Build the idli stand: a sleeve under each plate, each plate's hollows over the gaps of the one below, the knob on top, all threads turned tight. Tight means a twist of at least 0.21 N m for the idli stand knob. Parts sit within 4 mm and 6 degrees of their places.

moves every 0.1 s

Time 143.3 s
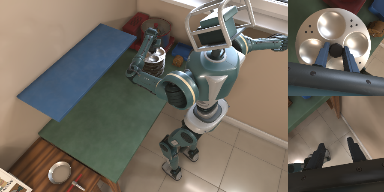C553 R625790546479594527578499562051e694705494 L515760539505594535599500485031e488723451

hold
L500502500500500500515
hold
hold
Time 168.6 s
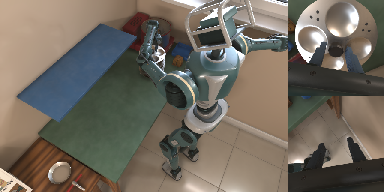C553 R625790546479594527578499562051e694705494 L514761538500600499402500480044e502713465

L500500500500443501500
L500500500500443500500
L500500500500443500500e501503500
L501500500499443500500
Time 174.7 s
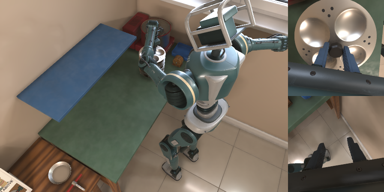C553 R625790546479594527578499562051e694705494 L515761538501600500554499416032e505718465

hold
L500500500500500500494
L500501500500512500500
L500501500500534500500e496494500
L500501500500550500500
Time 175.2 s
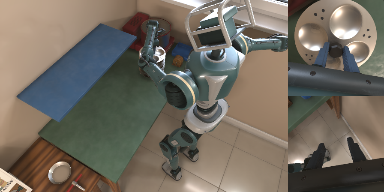C553 R625790546479594527578499562051e694705494 L515761538501600499526499403031e505717465

L499502500501556500500
L499502500501557499500
L499502500500557499500
L499502501500556500500
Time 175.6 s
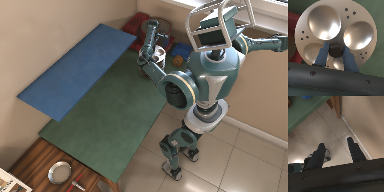C553 R625790546479594527578499562051e694705494 L515761538500600499447499415031e504715465

L499502501501556500500e496494500
L499502501501557500500
L499502501501557500500
L499502501501557500500
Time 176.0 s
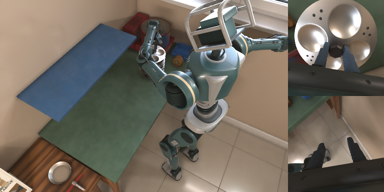C553 R625790546479594527578499562051e694706494 L514761538499600499405499470031e502713465

L500502501501557499500
L500502501501556499500
L500502501500557500500
L500501502500557500500e499494500
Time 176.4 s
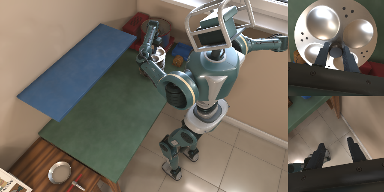C553 R625790546479594527578499562051e694706494 L514762538499600500418499557031e501712465

L500501502501557500500
L500501501501552499500
L500501501500541500500
L500501501500527500500
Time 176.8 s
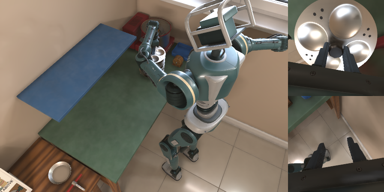C553 R625790546479594527578499562051e694705494 L514762538499600500467500594031e501710465

L501501501500513500500
hold
hold
L501501501500500500513
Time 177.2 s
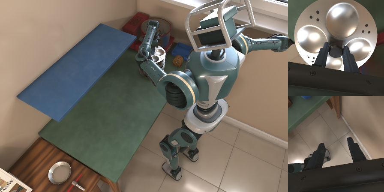C553 R625790546479594527578499562051e694705494 L514762538499600500478500598031e501710465

hold
hold
hold
L500500500500496500500
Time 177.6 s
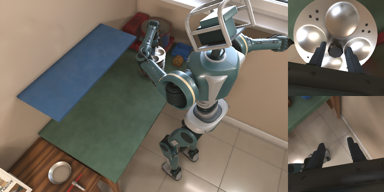C553 R625790546479594527578499562051e694705494 L514762539499600500478500597044e501710465

L500500500500478500500
L500499500500458500500e500500500
L500499500500447500500
L499499500500444500500
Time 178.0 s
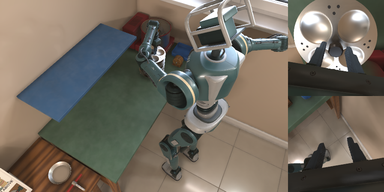C553 R625790546479594527578499562051e694705494 L514762539499600500427499568044e501710465

L500500500500445500500
L500500500499445500500
L500500499499445500500e502501501
L500500499500445500500
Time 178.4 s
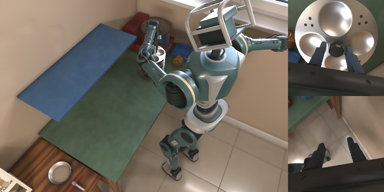C553 R625790546479594527578499562051e694705494 L514761538500600499400500496044e502712465

L500500500500445501500
L500501500499445500500
L500500500499445500500
L500500500500444500500
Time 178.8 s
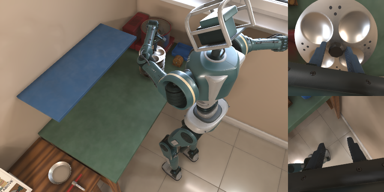C553 R625790546479594527578499562051e694705494 L514762538500600499433499425044e503714465

L501500500500445500500e500503499
L500500500500445500500
L500500500499445500500
L500500500499445500500
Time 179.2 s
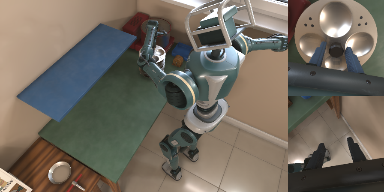C553 R625790546479594527578499562051e694705494 L514761538501600499506499400044e504715465

L501500500500445501500
L500500500500446501500
L500500500500455500500e501504500
L500501500500465500481
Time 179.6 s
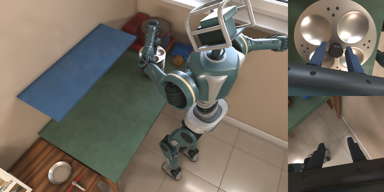C553 R625790546479594527578499562051e694705494 L515762538501600500569499428043e505718465

L500500500500480500500
L500500500
hold
L500500500500504500500
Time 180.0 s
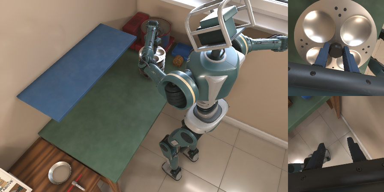C553 R625790546479594527578499562051e694705494 L514762539501600500577499436031e505718465

L500501500500522500492
L500503500500542500500
L500504500500552500500
L500505500500554500500e497495500
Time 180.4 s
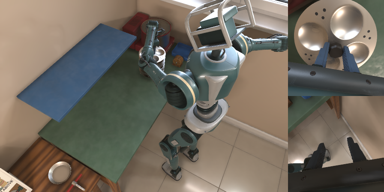C553 R625790546479594527578499562051e694705494 L515762538501600499529499404031e505717465

L500506500501554500500e495496500
L499506500501554500500e495497499
L499506500500555499500
L499505500500554500500
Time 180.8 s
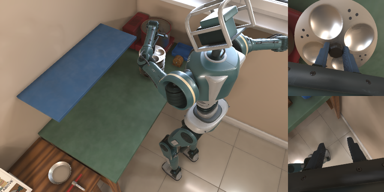C553 R625790546479594527578499562051e694705494 L515762538500600499453499412031e503715465

L499505501500554500500
L499505501500554500500
L499505501500554500500
L499505501500555500500
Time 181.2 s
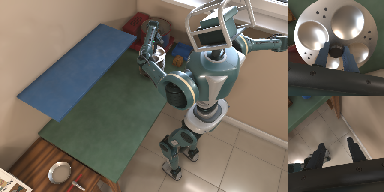C553 R625790546479594527578499562051e694705494 L514762538499600499405499469031e503713465

L500505501500555500500e497496499
L500505501501554499500e495496499
L500505501500555499500e497496499
L500505501500554500500
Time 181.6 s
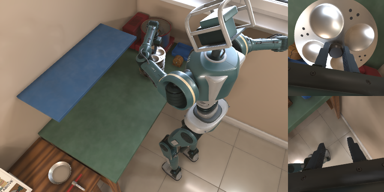C553 R625790546479594527578499562051e694705494 L514762538499600500410499544031e501711465

L500505501500546500500
L500505501500535500500
L500505501500520500500
L500505501500509500500
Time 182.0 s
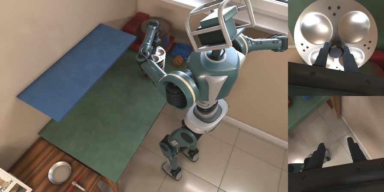C553 R625790546479594527578499562051e694705494 L514762538499600500434500576031e501710465

hold
hold
L500502500500501500500
L499499499500500501519
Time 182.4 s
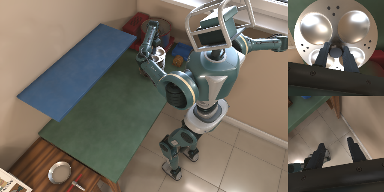C553 R625790546479594527578499562051e694705494 L514762538499600500435500576031e501710465

hold
hold
hold
L500497500
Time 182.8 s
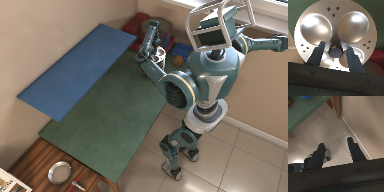C553 R625790546479594527578499562051e694705494 L514762538498600500435499576050e501710465

L501485500
L501472497
L503467485
L505471471
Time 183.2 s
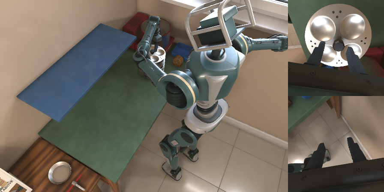C553 R625790546479594527578499562051e694705494 L515751534498600500435499576050e497707463

L506480458e465500476
L507488451e462496471
L508493447e462489468
L509494448e468483471
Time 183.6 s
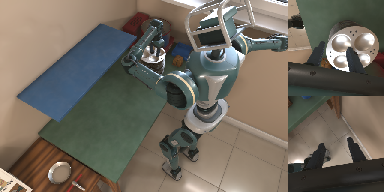C553 R625790546479594527578499562051e694705494 L518746514498600501435498576050e482705452

L508495453e475484475
L507496462e482493479
L504498477e490499487
Le497500496
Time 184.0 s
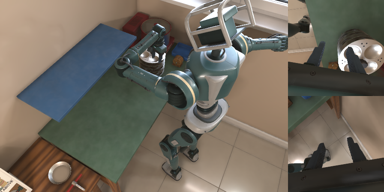C553 R625790546479594527578499562051e694705494 L520744501498600500435498576050e474701443

hold
hold
L500499500
hold
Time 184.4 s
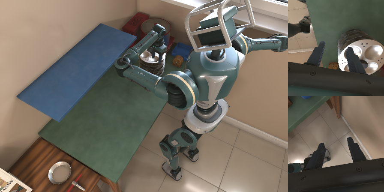C553 R625790546479594527578499562051e694705494 L520744501498600500435499576050e474701444

hold
hold
hold
hold
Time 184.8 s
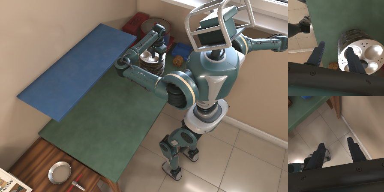C553 R625790546479594527578499562051e694705494 L520744501498600500435499576050e474701444

hold
hold
hold
hold
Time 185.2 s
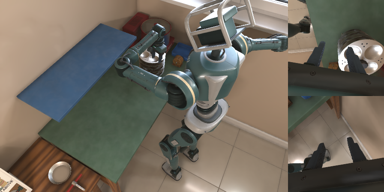C553 R625790546479594527578499562051e694705494 L520744501498600500435499576050e474701444

done
